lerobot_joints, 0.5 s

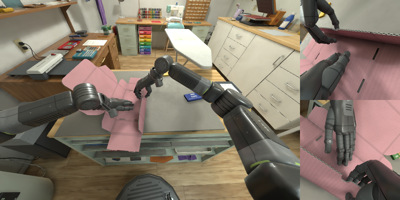R joints 83 27 -66 83 87 -75 -26, 558 -55 48, -1 -8 -100, 25 96 -8, 22, tips 11 39 120, 21 76 126, 4 76 125, -13 77 122, -28 79 109. L joints 86 43 -82 116 66 -69 30, 466 93 13, -8 11 -99, -72 68 14, 30, tips 55 -104 74, 27 -143 97, 5 -154 101, -18 -145 98, -40 -121 88. Torso joints 186. Base. Head -9 39. Camera 155 -13 467, 66 -12 -74, -16 -99 3
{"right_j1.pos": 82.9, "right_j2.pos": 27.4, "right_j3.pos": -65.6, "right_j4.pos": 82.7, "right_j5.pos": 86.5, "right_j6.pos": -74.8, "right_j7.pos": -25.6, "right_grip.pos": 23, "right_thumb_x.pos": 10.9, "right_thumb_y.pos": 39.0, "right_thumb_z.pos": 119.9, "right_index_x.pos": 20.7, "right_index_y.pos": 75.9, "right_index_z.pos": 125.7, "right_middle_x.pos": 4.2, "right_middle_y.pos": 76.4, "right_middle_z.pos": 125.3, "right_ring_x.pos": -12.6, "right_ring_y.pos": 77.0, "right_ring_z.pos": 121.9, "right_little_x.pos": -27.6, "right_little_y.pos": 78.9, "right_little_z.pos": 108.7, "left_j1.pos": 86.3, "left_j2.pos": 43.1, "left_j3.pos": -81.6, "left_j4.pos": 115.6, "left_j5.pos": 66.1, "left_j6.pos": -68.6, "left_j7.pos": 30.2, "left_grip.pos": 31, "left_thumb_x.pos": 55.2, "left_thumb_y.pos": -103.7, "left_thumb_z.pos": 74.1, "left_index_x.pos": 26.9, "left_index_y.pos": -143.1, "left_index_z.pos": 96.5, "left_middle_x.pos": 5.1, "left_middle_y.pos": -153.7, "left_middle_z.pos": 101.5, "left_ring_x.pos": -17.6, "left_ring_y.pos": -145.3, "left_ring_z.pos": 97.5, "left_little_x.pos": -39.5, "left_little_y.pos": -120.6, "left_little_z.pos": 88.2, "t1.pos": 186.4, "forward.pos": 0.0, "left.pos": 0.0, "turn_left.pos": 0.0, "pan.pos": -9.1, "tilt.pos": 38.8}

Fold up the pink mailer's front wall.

{"right_j1.pos": 81.4, "right_j2.pos": 29.2, "right_j3.pos": -65.2, "right_j4.pos": 83.4, "right_j5.pos": 86.9, "right_j6.pos": -74.2, "right_j7.pos": -27.3, "right_grip.pos": 45, "right_thumb_x.pos": 14.4, "right_thumb_y.pos": 18.1, "right_thumb_z.pos": 124.4, "right_index_x.pos": 20.6, "right_index_y.pos": 76.0, "right_index_z.pos": 125.7, "right_middle_x.pos": 4.2, "right_middle_y.pos": 76.1, "right_middle_z.pos": 125.3, "right_ring_x.pos": -12.6, "right_ring_y.pos": 77.2, "right_ring_z.pos": 121.9, "right_little_x.pos": -27.6, "right_little_y.pos": 79.1, "right_little_z.pos": 108.7, "left_j1.pos": 86.6, "left_j2.pos": 41.4, "left_j3.pos": -82.7, "left_j4.pos": 113.3, "left_j5.pos": 69.0, "left_j6.pos": -71.1, "left_j7.pos": 28.6, "left_grip.pos": 16, "left_thumb_x.pos": 55.0, "left_thumb_y.pos": -103.8, "left_thumb_z.pos": 74.2, "left_index_x.pos": 26.8, "left_index_y.pos": -143.2, "left_index_z.pos": 96.4, "left_middle_x.pos": 11.3, "left_middle_y.pos": -135.1, "left_middle_z.pos": 118.0, "left_ring_x.pos": -17.6, "left_ring_y.pos": -145.4, "left_ring_z.pos": 97.8, "left_little_x.pos": -40.2, "left_little_y.pos": -122.9, "left_little_z.pos": 85.1, "t1.pos": 185.8, "forward.pos": -0.2, "left.pos": -0.2, "turn_left.pos": 0.0, "pan.pos": -9.1, "tilt.pos": 38.8}
